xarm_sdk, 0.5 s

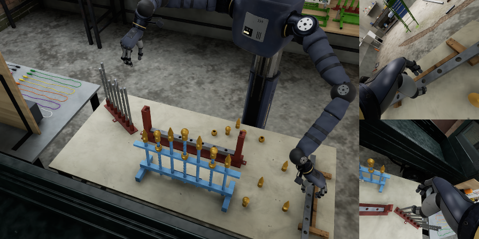R 661 -261 492, 0 0 -100, 100 0 0, 40, tips 15 20 125, 24 74 126, 6 74 125, -10 40 66, -21 39 59. L 430 584 56, 0 0 -100, 36 -93 0, 39, tips 15 -20 124, 24 -74 125, 6 -74 126, -10 -40 66, -22 -39 60. Base. Camera 1343 652 1252, -51 -48 -71, -68 73 -1
right.set_servo_cartesian([660.6, -261.0, 492.2, -180.0, 0.0, 90.0])
right.set_gripper_position(352)
right.move_thumb(15.1, 19.7, 124.5)
right.move_index(23.6, 74.4, 125.5)
right.move_middle(6.0, 74.5, 125.4)
right.move_ring(-10.1, 39.8, 65.7)
right.move_little(-21.0, 38.9, 59.3)
left.set_servo_cartesian([430.3, 584.4, 55.8, 180.0, -0.1, 20.9])
left.set_gripper_position(348)
left.move_thumb(14.6, -19.7, 124.5)
left.move_index(23.6, -74.1, 125.4)
left.move_middle(6.3, -74.0, 125.7)
left.move_ring(-9.8, -40.0, 65.9)
left.move_little(-21.5, -39.4, 59.7)
base.move(0.0, 0.0, 0.0)

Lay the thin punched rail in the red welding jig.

right.set_servo_cartesian([660.7, -260.7, 492.2, -180.0, 0.0, 90.0])
right.set_gripper_position(356)
right.move_thumb(15.3, 19.3, 124.6)
right.move_index(23.6, 74.1, 125.6)
right.move_middle(5.9, 74.7, 125.4)
right.move_ring(-10.2, 39.9, 66.1)
right.move_little(-20.6, 38.9, 59.2)
left.set_servo_cartesian([430.3, 583.1, 33.3, 180.0, -0.1, 21.4])
left.set_gripper_position(349)
left.move_thumb(14.7, -19.5, 124.5)
left.move_index(23.6, -73.9, 125.3)
left.move_ring(-9.8, -40.0, 66.0)
left.move_little(-21.4, -39.1, 59.2)
